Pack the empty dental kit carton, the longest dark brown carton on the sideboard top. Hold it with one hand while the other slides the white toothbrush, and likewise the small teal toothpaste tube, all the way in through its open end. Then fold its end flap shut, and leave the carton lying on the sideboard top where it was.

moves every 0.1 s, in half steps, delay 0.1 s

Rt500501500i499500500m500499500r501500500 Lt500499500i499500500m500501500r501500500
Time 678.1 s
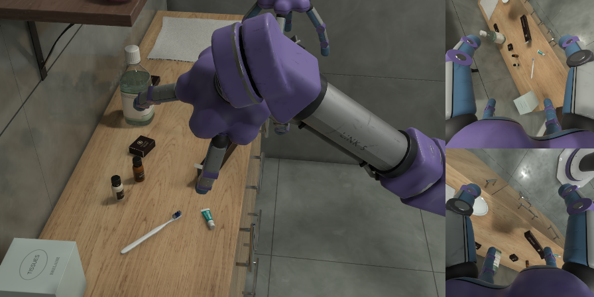C538 R539665565500600500478500402195t500390679i609500679m500609679r391500679 L499619423481573565597523503196t500610679i610500679m500390679r390500679

R498504496494496501500t500512500i488500500m500488500r512500500 L498508499504498498500t500488500i488500500m500512500r512500500
R492512490486488503500 L498518496507494493500i488500500m500512500r512500500
R480520483473478509500t500510499i489500499m500489499r511500499 L498536492516490486500t500490500i489500500m500511500r511500500
R471526475461470518500t500506499i490500499m500490499r510500499 L497554489523486482500t500494500i489500500m500511500r511500500
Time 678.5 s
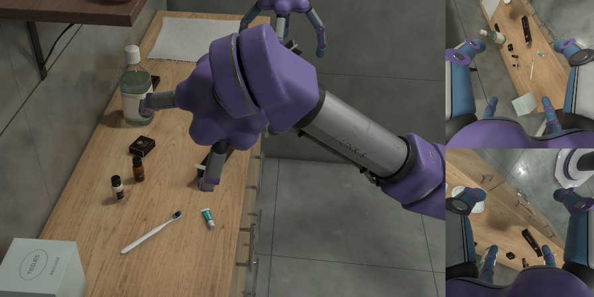C538 R537667563498599490487490401174t500403679i597500679m500597679r403500679 L498622423482570569598517508175t500598679i597500679m500403679r403500679

R464528470456466525500t500505500i489500500m500489500r511500500 L499566487527484479500t500495500i489500500m500511500r511500500
R461524476460472529500t500506500i488500500m500488500r512500500 L499566487529484480500t500495500i489500500m500511500r511500500
R460518482467482534500t500507500i487500500m500487500r513500500 L499564487531484481500t500493500i489500500m500511500r511500500
R463514484469488537500t500508500i488500500m500488500r512500500 L501566487531484481500t500492500i489500500m500511500r511500500
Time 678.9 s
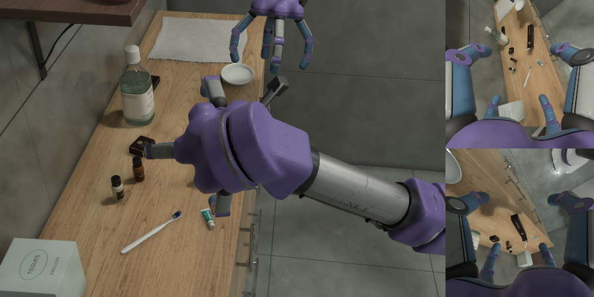C538 R529672556484591461511463408152t500411679i582500679m500582679r418500679 L498635420483558580598500521154t500590679i584500679m500416679r416500679

R465514485470488536500t500508500i488500500m500488500r512500500 L503566488532484482500t500492500i489500500m500511500r511500500
R465512485474494533500t500509500i488500500m500488500r512500500 L501572487536480485500t500491500i488500500m500511500r511500500
R467510489480502532500t500509500i488500500m500488500r512500500 L500576486538478484500t500491500i488500500m500512500r512500500
R472510487480504532500t500510500i488500500m500488500r512500500 L504576486540478485500t500491500i488500500m500512500r512500500
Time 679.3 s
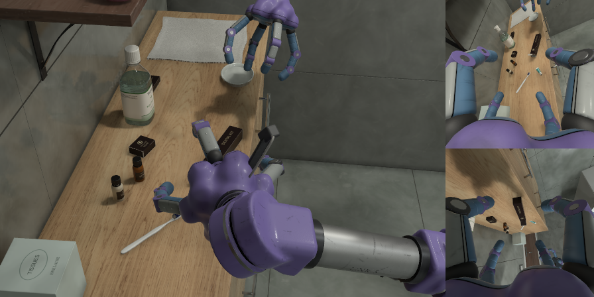C538 R521673553466577445526451416126t500422679i568500679m500568679r432500679 L498649418477539589593481532129t500579679i569500679m500430679r430500679

R472510485479508534500t500510500i488500500m500488500r512500500 L503586488544472483500t500491500i488500500m500512500r512500500
R471512482476514535500t500511500i488500500m500488500r512500500 L502606485550462480500t500491500i488500500m500512500r512500500
R475512480476518535500t500512500i489500500m500489500r511500500 L507610488552458478500t500489500i488500500m500512500r512500500
R476516485478522531500t500512500i495500500m500495500r505500500 L506600490543462480500t500488500i494500500m500506500r506500500
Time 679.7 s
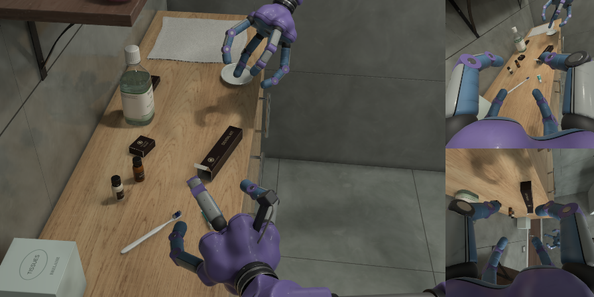C538 R516675550449560438531446422102t500434679i555500679m500555679r445500679 L498666416462515591582459541106t500568679i557500679m500443679r443500679

R478516486484526530500t500512500i496500500m500496500r504500500 L504582493534468484500t500488500i495500500m500506500r506500500
R482520487491528532500t500504500 L506556499522476488500t500487500r503500500
R481520481500528533500t500501500i499500500m500499500r501500500 L503534502513486491500t500495499i490500498m500510498r510500498
R478512475511526535500t500502499i497500499m500497499r503500499 L500514500505494496500t500495500i499500500m500501500r501500500
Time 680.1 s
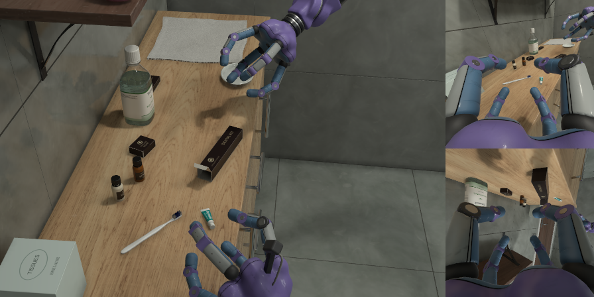C538 R510678547425538446530447421085t500445679i550500679m500550679r450500679 L498681414445501584567441545081t500552679i549500679m500452679r451500679

R478506472520526536500t500511498i486500496m500486496r514500496 Lt500498500
R481502474521522530500t500504500i501500500m500501500r499500500
R485498483517516518500t500500501i501500501m500501501r499500501 L501500503
R490498489511510509500t500498501i507500502m500507502r493500502 Lm500499500
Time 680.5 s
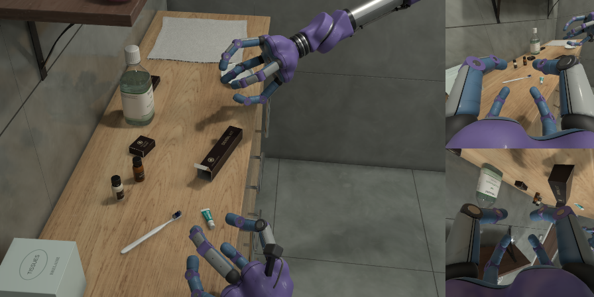C538 R506678543412528461527463411074t500451678i545500677m500545677r455500677 L498681414444501583566440545080t500550679i549500679m500451679r451500679

R494502491510508504500
R494502491510506504500
R491500492510506504500
R492500495510506504500
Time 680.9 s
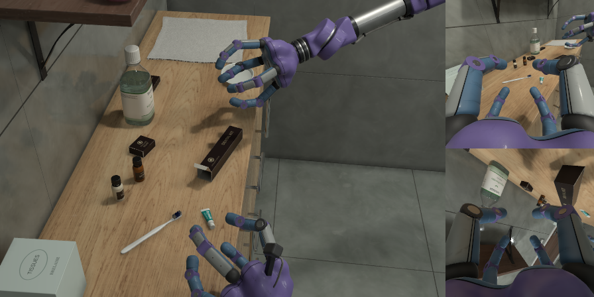C538 R505678542409527468523471407080t500450679i549500679m500549679r451500679 L498681414444501583566440545080t500550679i550500679m500450679r451500679

R492498495510506504500
R492498495511506505500
R493498493511506505500
R494500494511508505500
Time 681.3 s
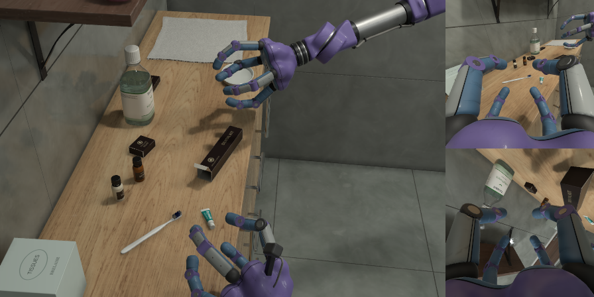C538 R503678540407527475520480404080t500450679i549500679m500549679r451500679 L498681415444501583566440545080t500550679i550500679m500450679r451500679

R486500492526512504500
R477500483542518500500
R474504477555516492500
R477508473561512482500
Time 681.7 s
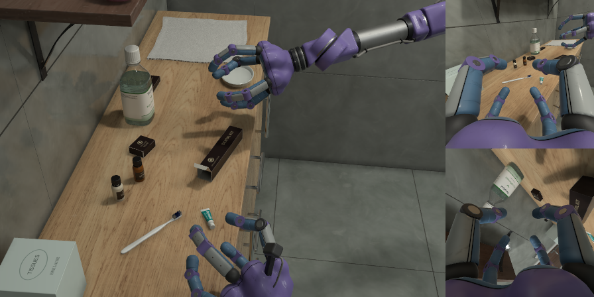C538 R499678538405531492510506401080t500450679i549500679m500549679r451500679 L498681414444501583566440545080t500550679i550500679m500450679r451500679

R481514467563502471500
R483520459563494464500
R486524451560480457500
R491524443559468452500
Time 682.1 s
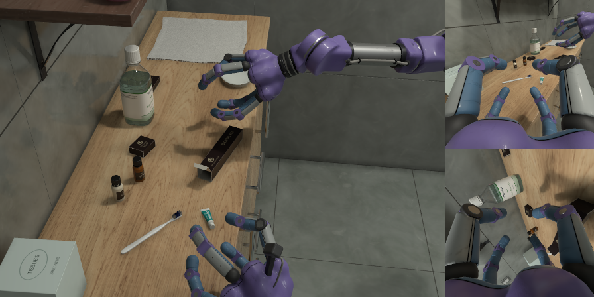C538 R496683531415552507521546414080t500450679i549500679m500549679r451500679 L498681415444501583566440545080t500550679i550500679m500450679r451500679

R494522437557456451500
R497520437552448450500
R499516441547442452500
R501512442543438454500
